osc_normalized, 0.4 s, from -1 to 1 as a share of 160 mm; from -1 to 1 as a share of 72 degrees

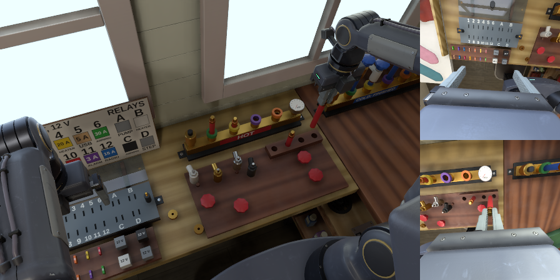R 453 -290 194, 0 0 -100, 0 -100 0, 10. L 336 349 278, 0 0 -100, 0 -100 0, 110. Base. Camera 38 193 884, 49 -19 -85, -35 -94 1

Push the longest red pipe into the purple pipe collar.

[0.282, 0.490, 0.091, 0.000, 0.000, 0.000, 1.00, 0.003, 0.001, -0.001, 0.000, 0.000, 0.000, -1.00, 0.000, 0.000, 0.000]
